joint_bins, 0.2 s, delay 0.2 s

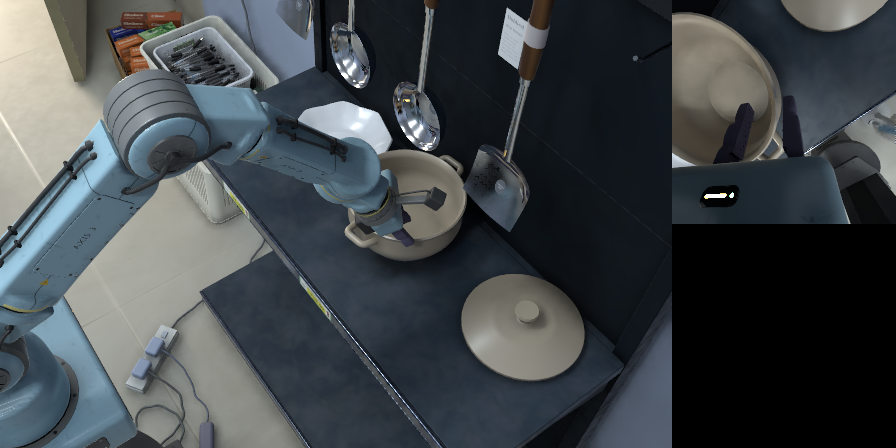R joints 11 42 5 96 -55 23 -119, 681 -125 131, 43 -26 -86, -53 -85 0, 36. Torso joints 407. Camera 180 -674 1114, 34 51 -79, 82 -57 -1

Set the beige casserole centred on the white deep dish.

126 136 124 124 126 122 134 127 128
